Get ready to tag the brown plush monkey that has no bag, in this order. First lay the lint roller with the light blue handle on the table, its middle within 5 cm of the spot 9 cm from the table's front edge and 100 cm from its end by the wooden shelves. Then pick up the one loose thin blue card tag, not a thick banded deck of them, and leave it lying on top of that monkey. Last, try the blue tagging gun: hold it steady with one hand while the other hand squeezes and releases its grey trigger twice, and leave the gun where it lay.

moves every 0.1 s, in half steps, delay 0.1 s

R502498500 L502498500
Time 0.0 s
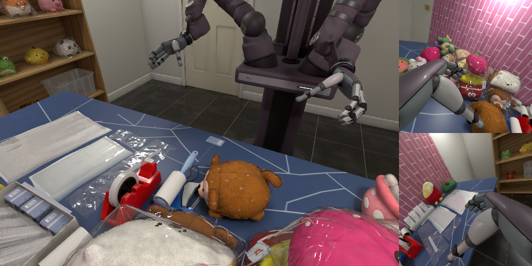C536 R465575484482555419404507526114t515476637i521609641m504609641r487610636l472611618e519511605 L580569379423548457457512590114t515524637i521391641m504391641r487390636l472389618e642468453

Re503482492
Re507454479
Re511432464
Re512420456
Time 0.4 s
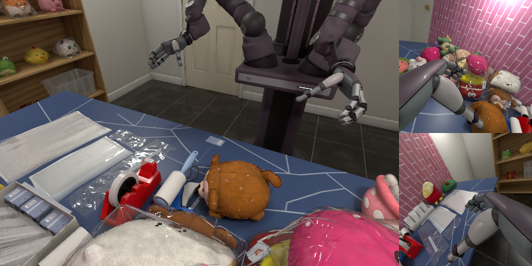C536 R465575484482555419404507526114t515476637i521609641m504609641r487610636l472611618e520506602 L580569379423548457457512590114t515524637i521391641m504391641r487390636l472389618e642468453

Re513418450
Re515422447 L502500502
Re516426443
Re516430441
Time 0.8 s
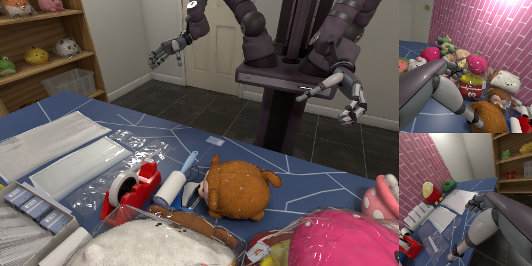C536 R465575484482555419404507526114t515476637i521609641m504609641r487610636l472611618e522493594 L580569379423548457457512590114t515524637i521391641m504391641r487390636l472389618e642468453

Rt500502501i500498500m500498500r500498500l500498501e516434441
R490484501504504499500t500511502i500488500m500488500r500488500l501490503e524428432
R470466502512510500500i500488500m500488500r500488500e537418420
R445440500522518499500i500489500m500488500r500488500l500494501e552406397
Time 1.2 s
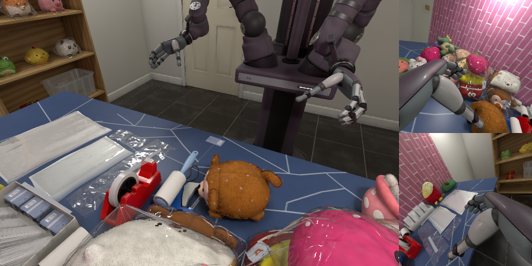C536 R463573484480557420404506528099t515485640i521599641m504599641r487600636l473602621e526482583 L580569379423548457457512590114t515524637i521391641m504391641r487390636l472389618e642468453

R430420492530526500500t500505500m500495500r500495500l500496499e555410389
R431404468528526500500t500506501i500498500m500499500r500497500l500496499e544426388
R441396442525524502500t500502500i500499500m500499500l500499500
R459402413521522503500t500506501i500496500m500498500l500499500
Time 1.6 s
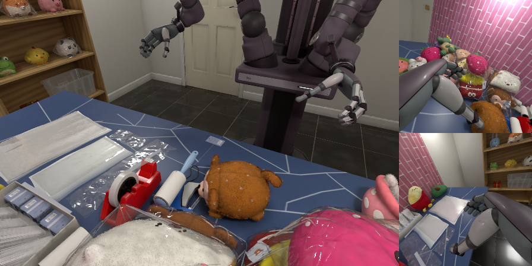C536 R451560481470568434409500542089t515491640i521594641m504595641r488594636l473598620e533469566 L580569379423548457457512590114t515524637i521391641m504391641r487390636l472389618e642468453

R479412394517520504500t500513502i500492500m500495500
R499428379514514502500t500499500i500501500m500499500
R513444369510510503500i500503500m500501500
R527464365508508503500
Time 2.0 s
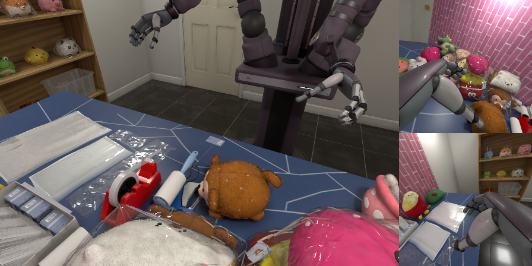C536 R448548464463573443413495550084t515493641i521592641m504592641r488594636l473597621e532465550 L580569379423548457457512590114t515524637i521391641m504391641r487390636l472389618e642468453

R535480364507506503500t500497499i500501500
R541498365
R547510366504502499500
R552526371504500499500
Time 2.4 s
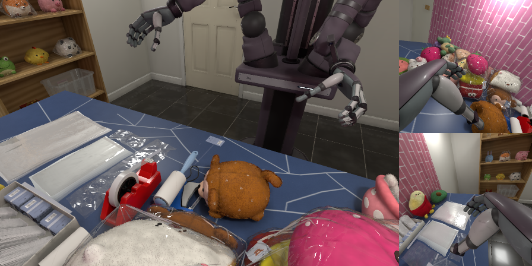C536 R453547442461575447415492552088t515490640i521593641m504593641r488594636l473597621e532465530 L580569379423548457457512590114t515524637i521391641m504391641r487390636l472389618e642468453

R557536375504498497500
R559546380
R560554386502498498500
R563562394501498496500e522534386
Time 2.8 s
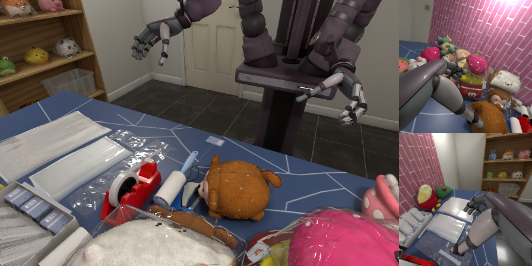C536 R463553422462576448415492551088t515490640i521593641m504593641r488594636l473597621e534468511 L580569379423548457457512590114t515524637i521391641m504391641r487390636l472389618e642468453

R566570399503498495500
R567576405503496493500
R570582411503496492500
R569588417503496492500
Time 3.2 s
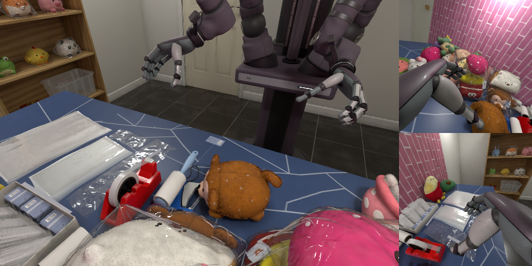C536 R473565406465579449414494550088t515490640i521593641m504593641r488594636l473597621e538474494 L580569379423548457457512590114t515524637i521391641m504391641r487390636l472389618e642468453

R570592423503496492500
R570596425503496492500
R566598428503498492500
R558602429503498492500
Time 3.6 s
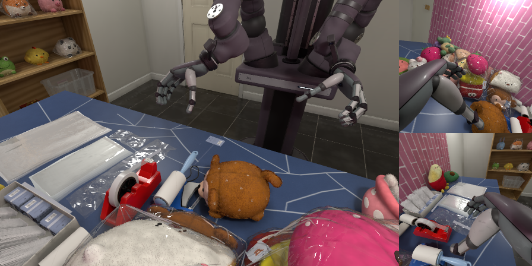C536 R485581394470581450413497548088t515490640i521593641m504593641r488594636l473597621e540484480 L580569379423548457457512590114t515524637i521391641m504391641r487390636l472389618e642468453

R546608429503498492500
R527608433e509590424
R508604440
R493592452
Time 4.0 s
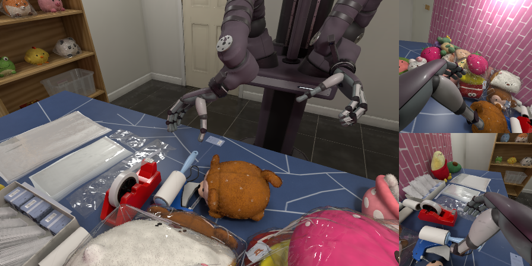C536 R490598382473583451412499548088t515490640i521593641m504593641r488594636l473597621e542498467 L580569379423548457457512590114t515524637i521391641m504391641r487390636l472389618e642468453

R486578462
R488554473
hold
R497510496
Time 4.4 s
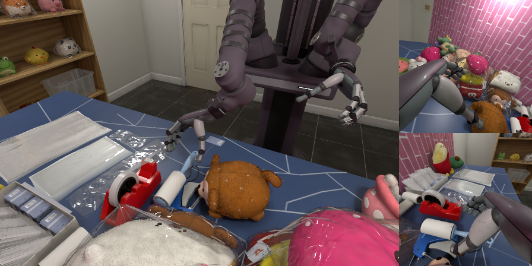C536 R488609377473583451412500548088t515490640i521593641m504593641r488594636l473597621e541508462 L580569379423548457457512590114t515524637i521391641m504391641r487390636l472389618e643468453

hold
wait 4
R501496504
hold
hold
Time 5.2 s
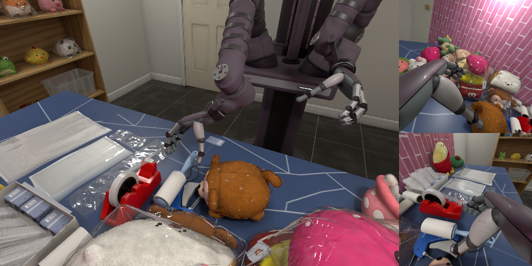C536 R488609377473583451412500548088t515490640i521593641m504593641r488594636l473597621e541508462 L580569379423548457457512590114t515524637i521391641m504391641r487390636l472389618e643468453

hold
R490520487t500502500i500498500m500498500r500498500l500497500
R482544472t500505500i500496500m500495500r500495500l500495500
R476566463t500505500i500495500r500495500l500495500
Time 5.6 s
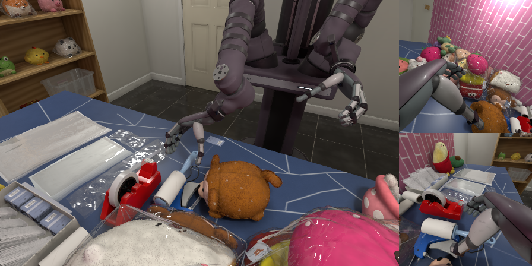C536 R487612375473583451412500548084t515493640i521591641m504591641r488592636l473594621e540511460 L580569379423548457457512590114t515524637i521391641m504391641r487390636l472389618e643468453

R474570459t500505500i500495500m500495500r500495500l500495500
R479560465498500500500t500505500i500495500m500495500r500495500l500495500
R484546474t500505500i500495500m500495500r500495500l500495500
R492526485t500504500i500495500m500495500r500495500l500495500
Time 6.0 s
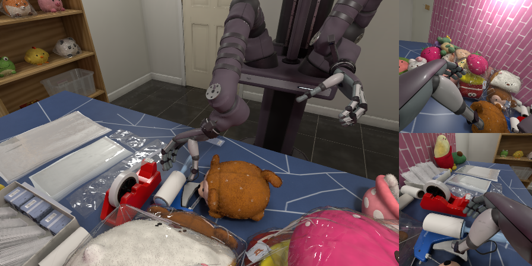C536 R483622369473583451412500548071t515499640i521585641m504584641r488585636l473587621e538524456 L580569379423548457457512590114t515524637i521391641m504391641r487390636l472389618e643468453

R497512494t500504500i500495500m500495500r500495500l500495500
Rt500503500i500495500m500495500r500495500l500495500
Rt500503500i500495500m500495500r500495500l500495500
Rt500503500i500495500m500495500r500495500l500495500
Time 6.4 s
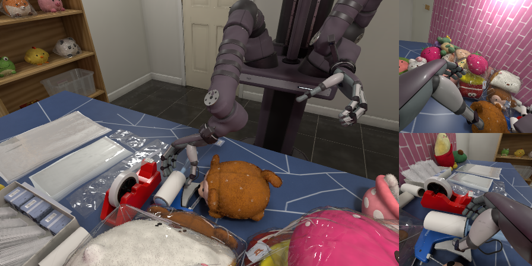C536 R483624368473583451412500548060t515504640i521578641m504578641r488579636l473581620e537526456 L580569379423548457457512590114t515524637i521391641m504391641r487390636l472389618e643468453

Rt500503500i500495500m500495500r500495500l500495500
Rt500503500i500495500m500495500r500495500l500495500
Rt500504500i500495500m500495500r500495500l500495500
Rt500504500i500495500m500495500r500495500l500495500
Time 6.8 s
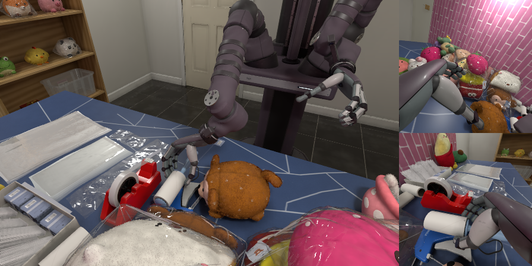C536 R483624368473583451412500548049t515508640i521571641m504572641r488572636l473573620e537526456 L580569379423548457457512590114t515524637i521391641m504391641r487390636l472389618e643468453

Rt500499500i500494500m500500499r500495500l500495500
Rt500501500i500499500m500499500r500494500l500495500
Rt500509499i500497499m500498499
R503488510t500517498i500494498m500495499
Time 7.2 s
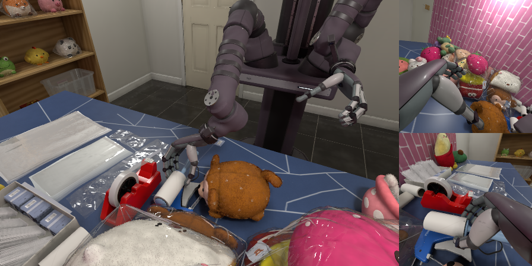C536 R483624368473583451412500548048t516508640i521570641m504572641r488566636l473568621e537526456 L580569379423548457457512590114t515524637i521391641m504391641r487390636l472389618e643468453

R509470523t500520497i499490497m500494498
R517456548500496500500t500518498m500493498
R523452577500492502500t501519498i499487497m500491498r500498500l500498500e524398529
R527464605501486504500
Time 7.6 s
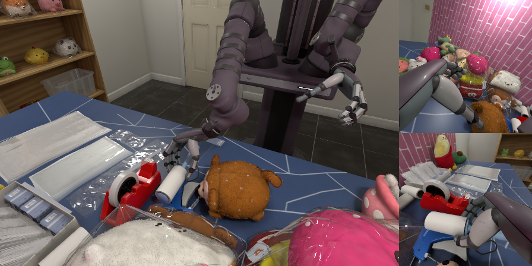C536 R485619374474583450411500546046t515510640i521570641m504572641r488565636l473567621e539516458 L580569379423548457457512590114t515524637i521391641m504391641r487390636l472389618e643468453

R528478621501480506500i500488497
R529490629501476508500
R533498631501474508500
R538504622501472510500
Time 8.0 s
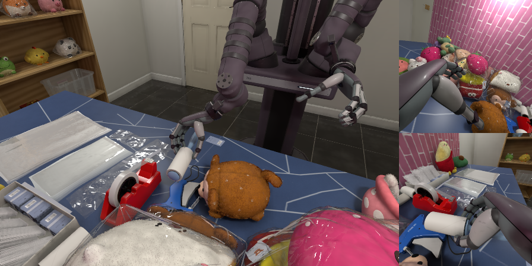C536 R490616393477581447406496535046t515510640i521569641m504571641r488563636l473566621e547501464 L580569379423548457457512590114t515524637i521391641m504391641r487390636l472389618e642468453

R542510607502468512500
R545514588502464514500
R547516570502462514500
R548518556502460514500e547510491
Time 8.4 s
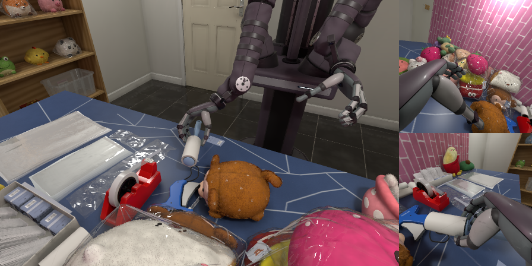C536 R497618408482581444402489516046t515510640i521569641m504571641r488563636l473566621e558497464 L580569379423548457457512590114t515524637i521391641m504391641r487390636l472389618e642468453

R553520545502458514500e533514489
R552522537502458512500e520520487
R546522528500462512500e510522486
R541528520499472508500
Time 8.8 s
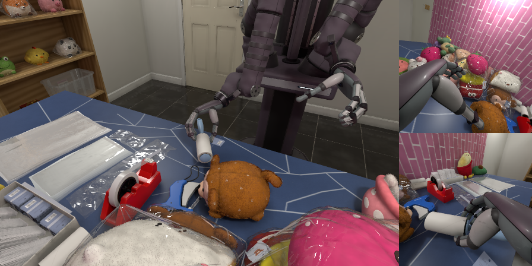C536 R505622415489580442402482494046t515510640i521569641m504571641r488563636l473566621e562499463 L580569379423548457457512590114t515524637i521391641m504391641r487390636l472389618e642468453

R536536511
R529538504
R520532499
R512520498
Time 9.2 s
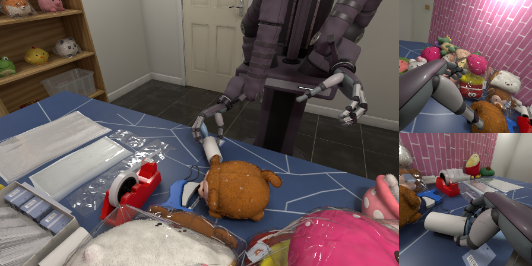C536 R510628416491580441403480487046t515510640i521569641m504571641r488563636l473566621e564505460 L580569379423548457457512590114t515524637i521391641m504391641r487390636l472389618e643468453

R506510499 L500498502
hold
R500500502500498500500
hold
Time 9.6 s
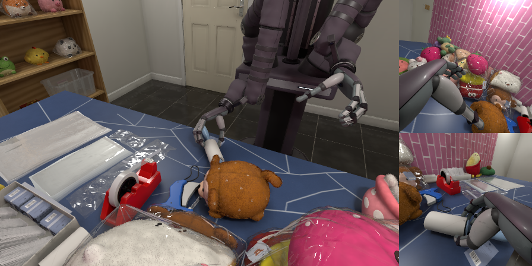C536 R511629415491580440403479487046t515510640i521569641m504571641r488563636l473566621e564506459 L580569379423548457457512590114t515524637i521391641m504391641r487390636l472389618e643468453

hold
hold
Rt502524496i499487496m501491497
Rt502533493i499482494m501488496e466494505
Rt503534492e431488510
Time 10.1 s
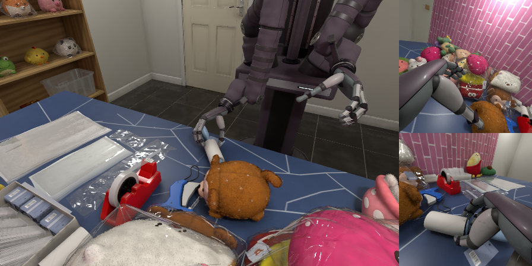C536 R511629415492580440403479486045t515510640i521569641m504571641r488563636l473566621e563506459 L580569379423548457457512590114t515524637i521391641m504391641r487390636l472389618e643468453

Rt503535492i499480494m500487496r500499500l500499500e400484519
Re388488524
Re387492529
Re388500533
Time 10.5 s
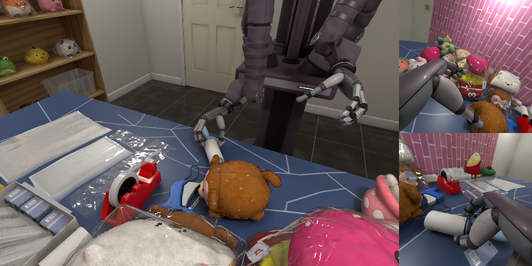C536 R511629415491580441403479486045t516511640i521569641m504571641r488562636l473565621e547503462 L580569379423548457457512590114t515524637i521391641m504391641r487390636l472389618e642468453

Re390506534
Re394512538
Re397516539
Re401522541
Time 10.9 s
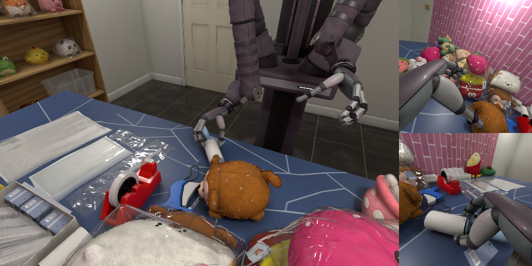C536 R511629415491580441403479486044t516511640i521569641m504571641r488562636l473565621e530505468 L580569379423548457457512590114t515524637i521391641m504391641r487390636l472389618e642468453

Re403528544
Re406534546
Re410538547
Rt501534492m501486495e412542549
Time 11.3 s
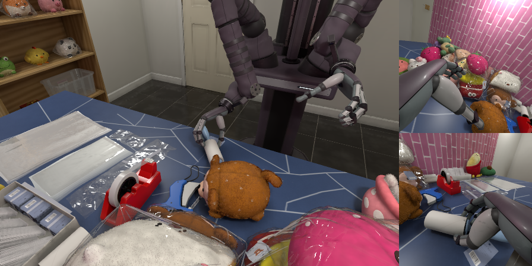C536 R511629415491580441403479486044t516511640i521569641m504571641r488562636l473565621e514509475 L580569379423548457457512590114t515524637i521391641m504391641r487390636l472389618e642468453

Re416548551
Re419554554
Re423558556
Re427564557
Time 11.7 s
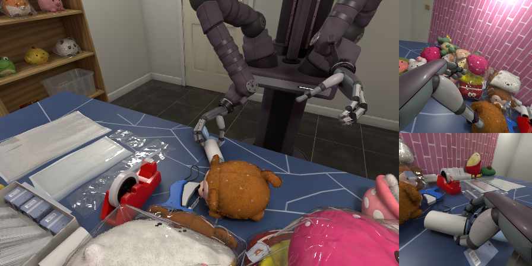C536 R511629415491580441403479486044t516511640i521569641m505571641r488562636l473565621e501517483 L580569379423548457457512590114t515524637i521391641m504391641r487390636l472389618e642468453

Re428570561
Re436574560
Rt501526496i499485496m500489497e442574559 L500500502
Rt500509499i500495499m500496499 L493504505497504496500
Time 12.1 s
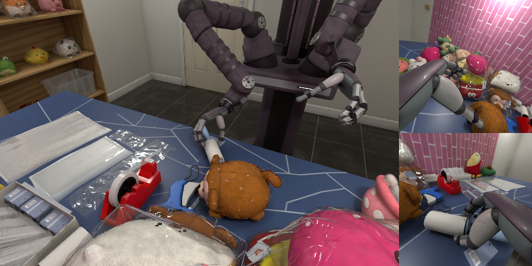C536 R511629415492580441403480486045t516511640i521569641m505571641r488562636l473565621e491528492 L580569379423548457457512590114t515524637i521391641m504391641r487390636l472389618e642468453

R498496502t500499500i500501500m500501500r500501500l500501500 L483510511495510491500
Rt500497500i500503500m500503500r500504500l500504500e497502505 L470518516494516485500
R500492502t500496500i500505500m500505500r500506500l500506500 L460524520491522481500
R503472508t500489499i500513499m500512499r500520500l500517500 L455528523491524479500
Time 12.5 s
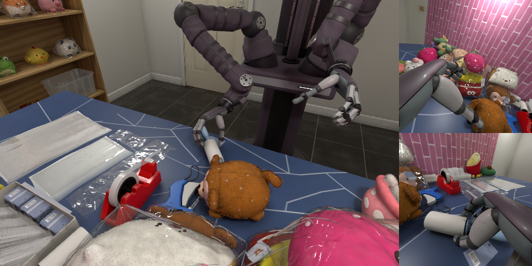C536 R510629415492580441403480486052t516507640i522573641m505574641r488566636l473568621e488531495 L576572381424552461465517592114t515524637i521391641m504391641r487390636l472389618e639469452

R505450518t499492499i500510499m500509499r500517500l500517500 L453532525491526477500
R511424531498500502500t499497500 L453532527489526477500
R514414542497496505500m499500500 L455532527489526477500
R518430542494486511500 L456532529489526477500
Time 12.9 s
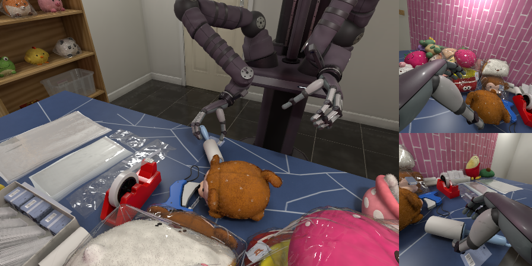C536 R511619419491579440403479486068t515501640i522583640m504583640r488583636l473585621e489522498 L568578385426560469481526595114t515524637i521391641m504391641r487390636l472389618e632471450

R515458536488476518500t500501500m500499500e498466529 L456532529489526479500
R516484530485468522500e495492519 L458532530489526479500
R516498530483464525500e490508516 L458532530487526480500
R520504529483462525500 L460532532487526480500
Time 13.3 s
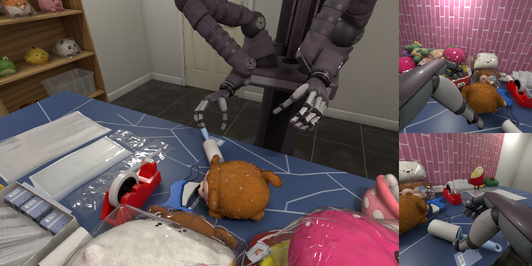C536 R514614424493574433409467473066t515501640i522583640m504583640r488583636l473585621e489518502 L561584390430567475498533594114t515524637i521391641m504391641r487390636l472389618e627474449

R521508531483462525500 L460534532487526480500
R523510531481462525500 L460534534487526480500
R523512531482462527500 L462536534487528480500
R523512531482462527500 L463536536487528482500
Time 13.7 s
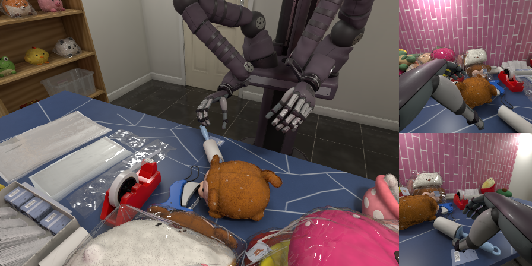C536 R517615428498567426423452459066t515501640i522583640m504583640r488583636l473585621e487521503 L555590395435573480516539591114t515524637i521391641m504391641r487390636l472389618e620476449

R523510531482462527500 L465536535487528482500
R523510531481462525500 L465536537485526482500
R523510531481462525500e481534523 L467534535485526482500
R520512529481462525500e480532527 L469536537486526484500
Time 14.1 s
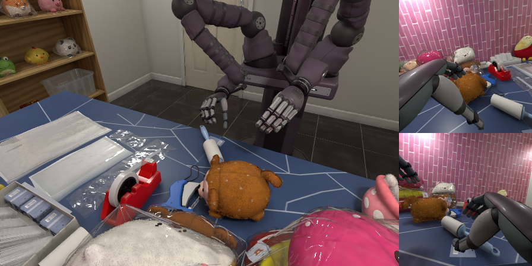C536 R521617433505560420440437450066t515501640i522583640m504583640r488583636l473585621e485525504 L549596401440578484534543584114t515524637i521391641m504391641r487390636l472389618e613479449

R520510529481462525500 L469536539486528484500
R522512529483462525500 L472538541486528484500e457522508
R522510529483462525500 L472538541486528484500e457522510
R520510529482462527500 L474538540486528484500e457522512
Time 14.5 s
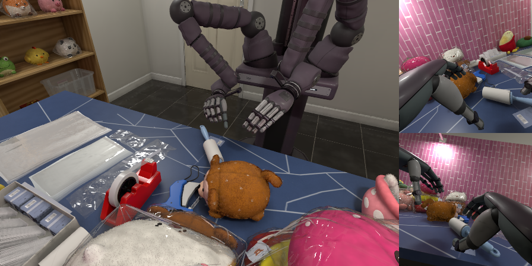C536 R524619438515552416464424446066t515501640i522583640m504583640r488583636l473585621e483529508 L543603408446583487552546572114t515524637i521391641m504391641r487390636l472389618e607483450

R520510529482462527500 L475538540486528484500
R520512527482462527500 L476538542484528484500
R520512525483462525500 L476538544484528486500
R517514522483462525500 L476538544484530486500
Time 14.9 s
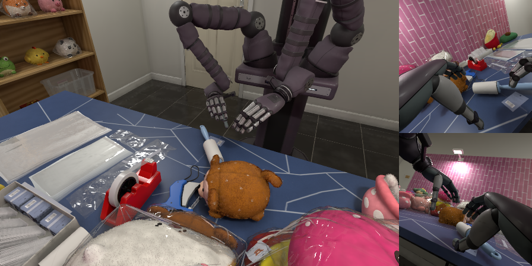C536 R527620441524547415484416448066t515501640i522583640m504583640r488583636l473585621e482532508 L540609414451586487565546561114t515524637i521391641m504391641r487390636l472389618e600487452

R517514520483462525500 L478538544486530486500
R516516516483462525500 L480538545486530486500
R516522514483462525500 L482540545486530488500
R521544507487468520500 L484538543484528490500
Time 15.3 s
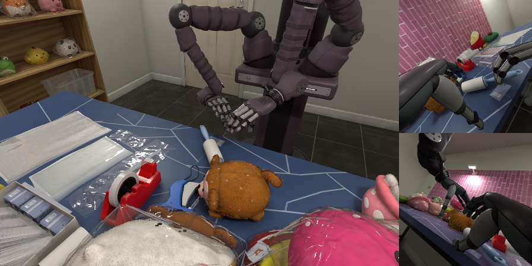C536 R530623444535544417506411455066t515501640i522583640m504583640r488583636l473585621e482534507 L536616421456589488577545545114t515524637i521391641m504391641r487390636l472389618e595490453

R524568501488476516500 L486534540486526490500
R523578493492482511500 L487528534489522492500
R519574489495488509500 L490522528491518493500
R513550490 L495514519493512495500
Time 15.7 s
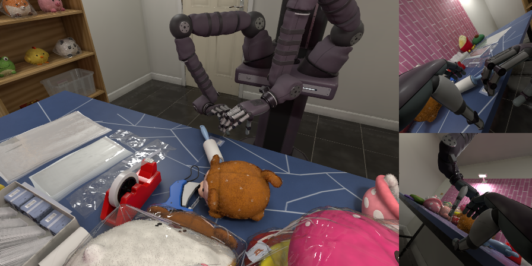C536 R534634444542542419518409462066t515501640i522583640m504583640r488583636l473585621e482546504 L534621426459590487585543531114t515524637i521391641m504391641r487390636l472389618e590494455

hold
hold
L502500502
hold
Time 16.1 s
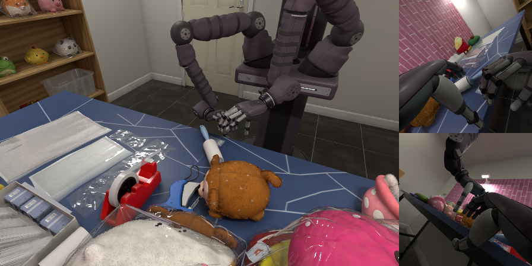C536 R534638443542542420519409462066t515501640i522583640m504583640r488583636l473585621e483549503 L534622427460591487586542528114t515524637i521391641m504391641r487390636l472389618e589494456

hold
hold
hold
R502498500 L504496501
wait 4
Lt506497501i500497499m500499500
Lt534476504i501485495m500489500r500496500
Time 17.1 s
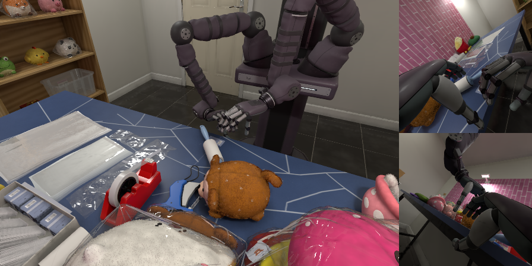C536 R534637443542542420519409462066t515501640i522583640m504583640r488583636l473585621e483549503 L534622428460591487586542528114t515524637i521391641m504391641r487390636l472389618e589494456

Lt564439492i504466484m500470496r499486497l498494497
Lt563406468i505464480m500457489r497472492l494490493
Ri500501501 Lt526389448i504471479m500459482r495462482l490482486
Lt491402451i502485487r496471484l490481483
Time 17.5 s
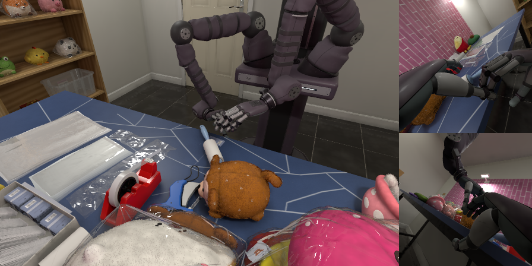C536 R533637443542541419518409463069t515501640i517587639m504583640r488583636l473585621e482548504 L536623427461591487587541527104t587471627i525353622m504351633r485367631l468383615e589495455

Ri504490502 Lt475424460i501491491m500488489r498483487l493486487
Ri507479503 Lt478450476i501498497m500497497l497494493
Ri510473505 Lt474466490i502509509m500529518r500509508l499500499
Ri510467504 Lt464475500i502524520m501600518r503561525l502529517
